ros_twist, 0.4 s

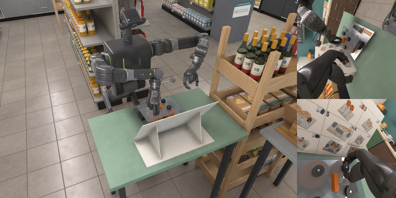R 447 -14 97, 0 1 -100, 83 -55 0, 19, tips 7 31 123, 24 63 125, 6 67 125, -9 40 58, -21 40 53. L 418 258 172, 48 4 -88, 7 99 9, 45, tips 15 -17 124, 24 -76 125, 6 -77 125, -10 -40 66, -21 -39 59. Base. Camera 1319 -509 992, -70 35 -63, 46 89 -1

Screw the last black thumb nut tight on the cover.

right_twist: {linear: {x: 0.000, y: 0.000, z: 0.000}, angular: {x: 0.00, y: 0.00, z: 0.00}}
right_gripper: {position: 0.006}
right_thumb: {thumb_x: -0.038, thumb_y: -0.062, thumb_z: 0.023}
right_index: {index_x: 0.006, index_y: 0.028, index_z: 0.011}
right_middle: {middle_x: -0.001, middle_y: 0.037, middle_z: 0.015}
right_ring: {ring_x: 0.000, ring_y: 0.000, ring_z: 0.000}
right_little: {little_x: -0.002, little_y: 0.000, little_z: -0.002}
left_twist: {linear: {x: -0.001, y: -0.001, z: 0.001}, angular: {x: 0.00, y: 0.00, z: 0.00}}
left_gripper: {position: 0.045}
left_thumb: {thumb_x: 0.000, thumb_y: 0.000, thumb_z: 0.000}
left_index: {index_x: 0.000, index_y: 0.000, index_z: 0.000}
left_middle: {middle_x: 0.000, middle_y: 0.000, middle_z: 0.000}
left_ring: {ring_x: 0.000, ring_y: 0.000, ring_z: 0.000}
left_little: {little_x: 0.000, little_y: 0.000, little_z: 0.000}
cmd_vel: {linear: {x: 0.000, y: 0.000}, angular: {z: 0.000}}
